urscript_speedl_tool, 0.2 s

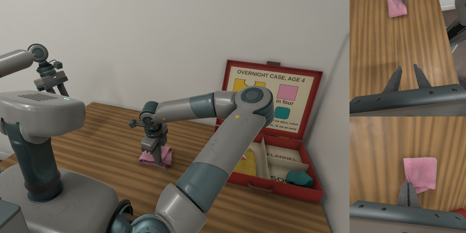R -32 615 736, 10 97 22, 41 -24 88, 3. L -457 480 885, 33 94 -10, -27 -1 -96, 42. Base. Camera 651, 3 48 88, 100 -6 0

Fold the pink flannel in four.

speedl(in_tool([-0.018, 0.013, 0.004, 0.00, 0.00, 0.00]), a=5) # right
rq_move(244) # right
speedl(in_tool([0.000, 0.000, 0.000, 0.00, 0.00, 0.00]), a=5) # left
rq_move(172) # left
set_base([0.000, 0.000, 0.00])
